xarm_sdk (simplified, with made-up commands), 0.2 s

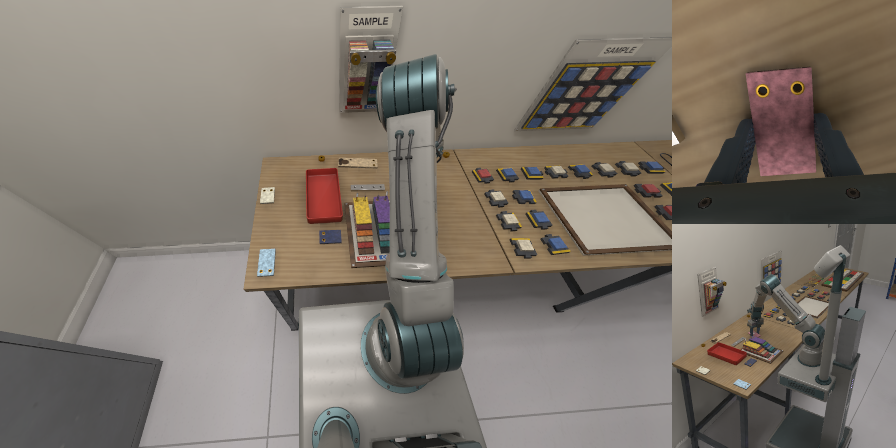R 566 -170 14, 10 -3 -99, -33 -95 0, 47. Base. Head -5 56. Camera -6 144 694, 56 -5 -83, -9 -100 0
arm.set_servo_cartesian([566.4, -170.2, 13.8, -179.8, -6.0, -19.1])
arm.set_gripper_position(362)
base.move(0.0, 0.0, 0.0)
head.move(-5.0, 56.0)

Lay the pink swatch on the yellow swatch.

arm.set_servo_cartesian([566.5, -170.2, 18.7, -179.8, -6.0, -19.1])
arm.set_gripper_position(284)
base.move(-0.1, 0.0, 0.0)
